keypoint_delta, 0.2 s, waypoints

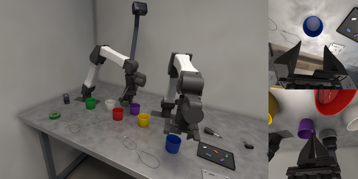R -1 423 818, 11 93 35, -96 1 27, 3. L 210 393 487, -1 100 -3, 96 1 -27, 75. Camera 507, 2 37 93, 100 -6 0

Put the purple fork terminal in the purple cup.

R523508506490500506498500499 L500500500
